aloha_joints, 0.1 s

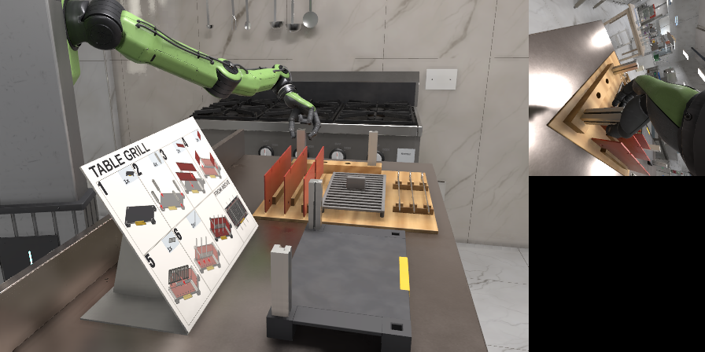R joints 29 56 45 -104 57, 286 -700 997, -50 18 -85, -34 -94 0, 40, tips 15 19 125, 24 74 126, 7 74 125, -9 40 65. Torso joints 802. Base. Camera -1161 -451 1318, 95 -8 -30, -9 -100 -2
[0.514, 0.970, 0.779, -1.816, 1.000, 0.42, 0.015, 0.019, 0.125, 0.024, 0.074, 0.126, 0.007, 0.074, 0.125, -0.009, 0.040, 0.065, 0.802, 0.000, 0.000, 0.000]

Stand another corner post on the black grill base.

[0.512, 0.969, 0.781, -1.816, 1.001, 0.34, 0.015, 0.025, 0.125, 0.024, 0.068, 0.126, 0.007, 0.069, 0.125, -0.009, 0.040, 0.066, 0.802, 0.000, 0.000, 0.000]
